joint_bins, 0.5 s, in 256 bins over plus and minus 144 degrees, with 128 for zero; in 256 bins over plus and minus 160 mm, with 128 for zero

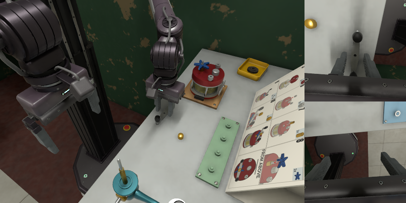R joints -49 -8 9 133 -14 -83 2, 209 -243 177, 0 0 -100, 0 -100 0, 110. L joints -2 13 -48 83 -23 -71 -19, 284 19 22, 0 0 -100, -100 0 0, 36. Torso joints 915. Base. Camera 485 -369 489, -39 60 -70, 86 51 -3

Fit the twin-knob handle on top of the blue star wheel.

128 128 128 128 128 128 128 255 129 128 127 126 129 129 128 1 128 128 128 128
